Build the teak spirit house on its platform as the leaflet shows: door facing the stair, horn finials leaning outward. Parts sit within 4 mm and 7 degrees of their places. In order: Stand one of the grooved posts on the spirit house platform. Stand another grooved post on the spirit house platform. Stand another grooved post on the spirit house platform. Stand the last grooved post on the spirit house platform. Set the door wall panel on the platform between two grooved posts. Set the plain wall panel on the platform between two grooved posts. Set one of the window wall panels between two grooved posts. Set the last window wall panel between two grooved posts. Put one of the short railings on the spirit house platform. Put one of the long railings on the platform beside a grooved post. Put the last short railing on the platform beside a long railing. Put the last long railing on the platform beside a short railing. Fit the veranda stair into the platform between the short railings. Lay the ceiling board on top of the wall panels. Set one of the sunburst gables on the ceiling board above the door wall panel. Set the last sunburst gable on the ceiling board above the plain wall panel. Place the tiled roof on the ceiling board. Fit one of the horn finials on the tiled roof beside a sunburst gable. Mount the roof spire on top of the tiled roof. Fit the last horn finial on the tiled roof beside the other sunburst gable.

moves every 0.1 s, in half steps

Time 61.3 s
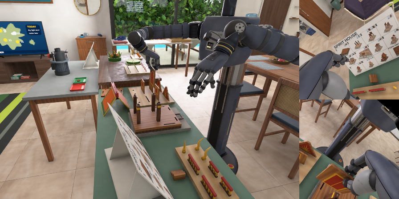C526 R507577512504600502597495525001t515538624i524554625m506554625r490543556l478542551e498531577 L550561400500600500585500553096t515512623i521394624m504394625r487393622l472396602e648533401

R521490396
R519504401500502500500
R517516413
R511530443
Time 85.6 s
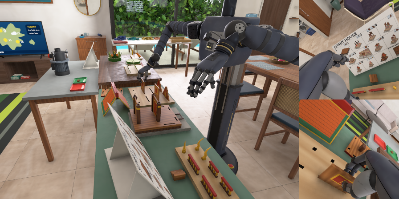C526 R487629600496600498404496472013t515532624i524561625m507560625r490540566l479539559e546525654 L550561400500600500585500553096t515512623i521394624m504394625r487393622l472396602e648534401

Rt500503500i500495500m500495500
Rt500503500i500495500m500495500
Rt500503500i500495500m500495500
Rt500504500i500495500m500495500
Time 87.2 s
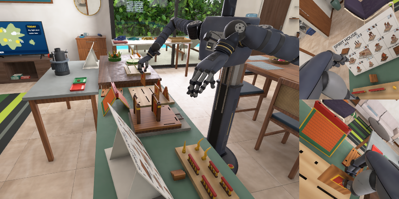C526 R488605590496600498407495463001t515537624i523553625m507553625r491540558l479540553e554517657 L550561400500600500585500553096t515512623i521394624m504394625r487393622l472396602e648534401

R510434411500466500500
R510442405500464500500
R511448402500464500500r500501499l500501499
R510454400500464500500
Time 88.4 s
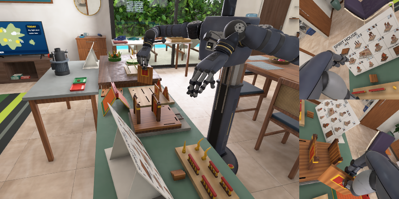C526 R494579528498600496461495408001t515537624i523553625m507553625r490543556l478542551e515533630 L550561400500600500585500553096t515512623i521394624m504394625r487393622l472396602e648533401

R513484391500462500500
R511484391500464500500
R511488391500464500500
R512492389498462501500
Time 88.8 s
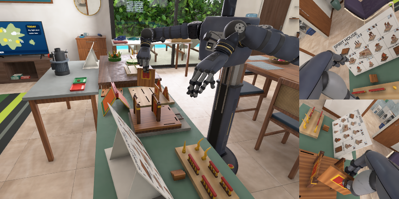C526 R497576502499600496491496401001t515537624i523553625m507553625r490543556l478542551e503537607 L550561400500600500585500553096t515512623i521394624m504394625r487393622l472396602e648534401

R512498389498462501500
R511504391498464501500e480506388
R511512398500470500500
R510520411500478500500
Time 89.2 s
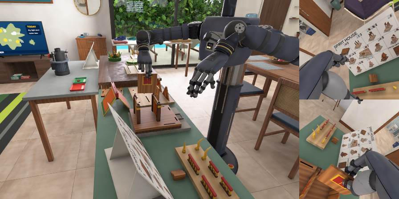C526 R499577479501600496517496402001t515537624i524553625m507553625r490543556l478542551e499539583 L550561400500600500585500553096t515512623i521394624m504394625r487393622l472396602e648534401

R509528437498488501500
R503530463498494501500
R501520485
hold
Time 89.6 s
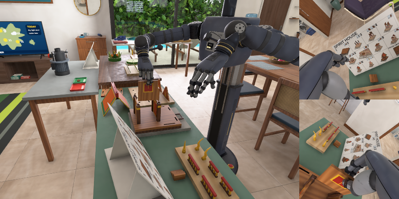C526 R500582469501600496524496403001t515537624i524553625m507553625r490543556l478542551e499542572 L550561400500600500585500553096t515512623i521394624m504394625r487393622l472396602e648534401

R501500502
R501500502
hold
R502502499499498498500
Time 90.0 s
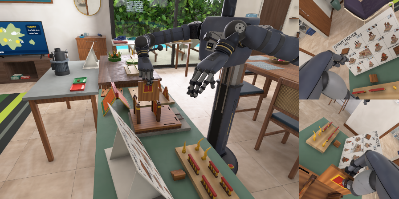C526 R500583469501600495523495403001t515537624i524553625m507553625r490543556l478542551e499542572 L550561400500600500585500553096t515512623i521394624m504394625r487393622l472396602e648534401

R502506499498496494500
R502508499
R500506500
R500504500
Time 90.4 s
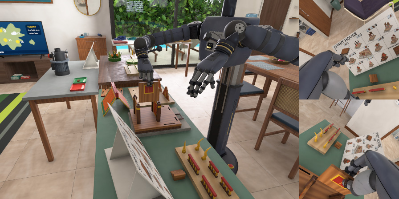C526 R501584469504600495525494403001t515537624i524553625m507553625r490543556l478542551e500544572 L550561400500600500585500553096t515512623i521394624m504394625r487393622l472396602e648534401

R500504500
R500512500
R501520502
R501524502
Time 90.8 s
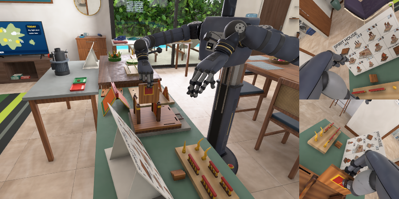C526 R501587469504600495525494403001t515537624i524553625m507553625r490543556l478542551e500545572 L550561400500600500585500553096t515512623i521394624m504394625r487393622l472396602e648534401

R500522500
R500512500
hold
hold
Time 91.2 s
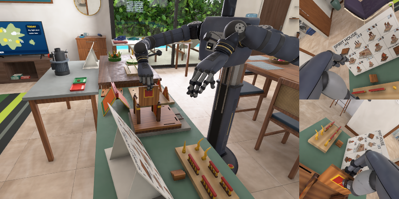C526 R501590469504600495525494403001t515537624i524553625m507553625r490543556l478542551e500546572 L550561400500600500585500553096t515512623i521394624m504394625r487393622l472396602e648534401

R500518500
R500536500
R501556502e506520500
R500564500
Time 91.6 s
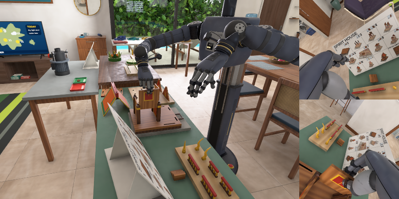C526 R501596469504600495525494403001t515537624i524553625m507553625r490543556l478542551e501549572 L550561400500600500585500553096t515512623i521394624m504394625r487393622l472396602e648534401

R500570500
R502570499
R501562502t501518493m499491496
R500550500
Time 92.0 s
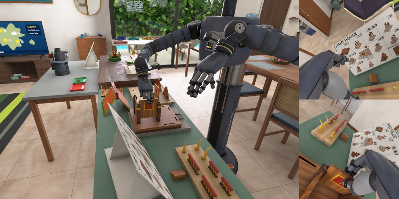C526 R501611469504600495525494403001t515537624i524553625m507553625r490543556l478542551e504556571 L550561400500600500585500553096t515512623i521394624m504394625r487393622l472396602e648534401

R500536500
R500526500
R501518502
R500510500
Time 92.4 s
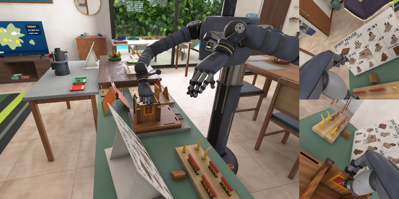C526 R501618469504600495525494403001t515537624i524553625m507553626r490543556l478542551e505560571 L550561400500600500585500553096t515512623i521394624m504394625r487393622l472396602e648534401

R500504500
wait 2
Rt501509497i499496498m499495498
Rt500499500i500499500m500499500
Rt500498500i500502500m500502500
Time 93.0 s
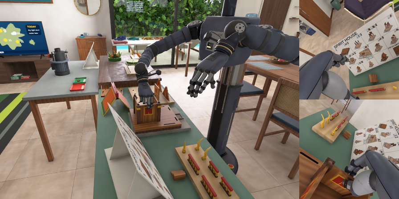C526 R501618469503600494525494403001t515537624i524553625m507553626r490543556l478542551e505560571 L550561400500600500585500553096t515512623i521394624m504394625r487393622l472396602e648534401

Rt500498500i500503500m500503500
Rt500497500i500504500m500504500
Rt500492500i500509500m500511500r500499502l500499501
Rt500493500i500509500r500496503l501497503
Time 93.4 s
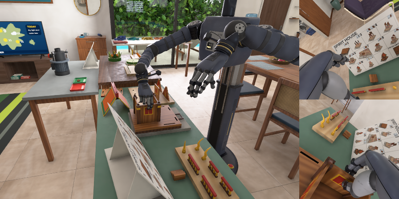C526 R501618469504600495525494403011t515532624i524558625m507558626r490543556l478542551e506560571 L550561400500600500585500553096t515512623i521394624m504394625r487393622l472396602e648534401

Rt500496500r500499505l501498505
Rr500499504l500499504
Rr500502505l500500502
R500488500r500499505l500500503
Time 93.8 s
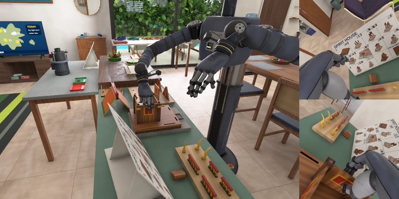C526 R501618469504600495525494403022t515528624i524565625m507566626r490541561l478539556e506560571 L550561400500600500585500553096t515512623i521394624m504394625r487393622l472396602e648534401

R500470500m499500499
R502450512500498500500r500499503l500500503e486472514
R505436530500492500500e482464532
R507440553500484500500
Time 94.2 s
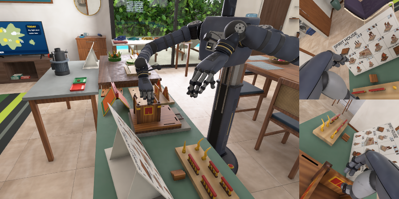C526 R501611470504600495526494404022t515528624i524565625m506566625r490540566l478539558e503555574 L550561400500600500585500553096t515512623i521394624m504394625r487393622l472396602e648534401

R511456571500472500500l501500501
R512472579500464500500
R513482581500460500500
R512488579502460499500
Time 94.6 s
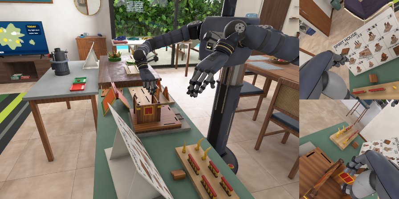C526 R504601487504600495549494413022t515528624i524565625m506566625r490540566l479539559e502552586 L550561400500600500585500553096t515512623i521394624m504394625r487393622l472396602e648534401

R512492579502460499500
R512496579500460500500
R513498581500460500500
R512500579502460499500
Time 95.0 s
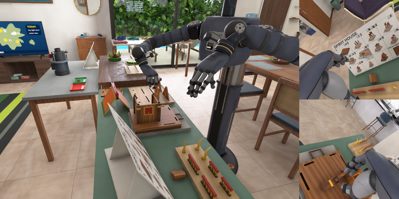C526 R506600504504600496572494430022t515528624i524565625m506566625r490540566l479539559e504551596 L550561400500600500585500553096t515512623i521394624m504394625r487393622l472396602e648534401

R512502579502460499500e505488537
R512504579502462499500e508488538
R512506579500462500500e509492537
R512508579500460500500e509490537
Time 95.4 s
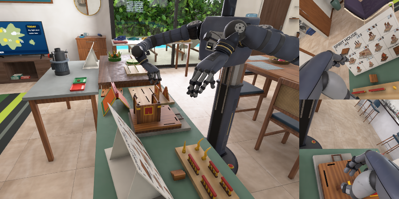C526 R509600520505600497588495453022t515528624i524565625m506566625r490540566l479539559e505549605 L550561400500600500585500553096t515512623i521394624m504394625r487393622l472396602e648534401

R513510581502460499500
R512510579502460499500
R514514578502460499500
R511516577500462500500
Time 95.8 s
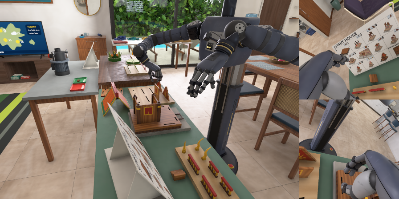C526 R511602535505600499597495477022t515528624i524565625m506566625r490540566l479539559e508547612 L550561400500600500585500553096t515512623i521394624m504394625r487393622l472396602e648534401

R511518577500462500500
R511522577502462499500
R511526577502460499500
R513534574500464500500
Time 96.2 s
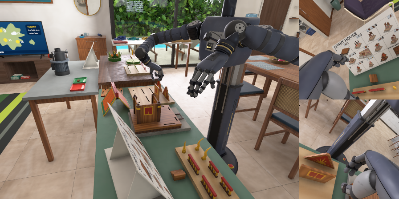C526 R514607554505600500599495509022t515528624i524565625m506566625r490540566l479539559e511546620 L550561400500600500585500553096t515512623i521394624m504394625r487393622l472396602e648534401

R511544571501468502500
R510548556501476502500
R506546534500488500500
R502534516502496499500
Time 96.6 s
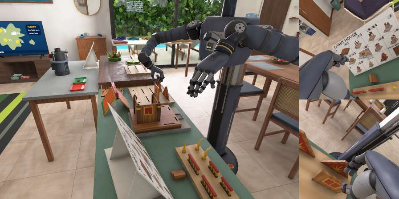C526 R516617566504600501596496527022t515528624i524565625m506566625r490540566l479539559e515547625 L550561400500600500585500553096t515512623i521394624m504394625r487393622l472396602e648534401

R500516504
R500504500500500500500
hold
hold
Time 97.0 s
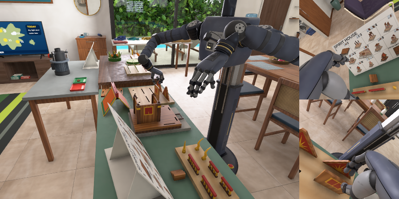C526 R516619566505600501596495527022t515528624i524565625m506566625r490540566l479539559e515547625 L550561400500600500585500553096t515512623i521394624m504394625r487393622l472396602e648534401

R500514500
R500530500
R500536500
R500534500
